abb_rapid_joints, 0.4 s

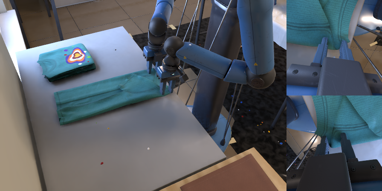R joints -54 -30 129 -3 -97 -32, 196 -76 16, 7 0 -100, 99 -8 7, 30. L joints -52 -28 128 -3 -97 -42, 206 72 16, 7 0 -100, -100 7 -7, 30. Torso joints 654. Base. Camera 663 793 832, -31 -64 -71, -90 43 0
T_ROB_R: MoveAbsJ [-54.3,-29.6,128.9,-3.3,-96.9,-31.6], vmax, fine, tool0;
T_ROB_R: g_MoveTo 30.3;
T_ROB_L: MoveAbsJ [-52.2,-28.2,128.0,-3.1,-97.2,-42.3], vmax, fine, tool0;
T_ROB_L: g_MoveTo 30.0;
Set_torso [654.1];
Set_base [0.0,0.0,0.0];

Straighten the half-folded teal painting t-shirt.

T_ROB_R: MoveAbsJ [-54.1,-29.3,128.4,-3.4,-97.3,-31.9], vmax, fine, tool0;
T_ROB_R: g_MoveTo 25.3;
T_ROB_L: MoveAbsJ [-52.2,-28.2,127.5,-3.1,-96.7,-42.2], vmax, fine, tool0;
T_ROB_L: g_MoveTo 25.0;
Set_base [-0.1,0.0,0.0];
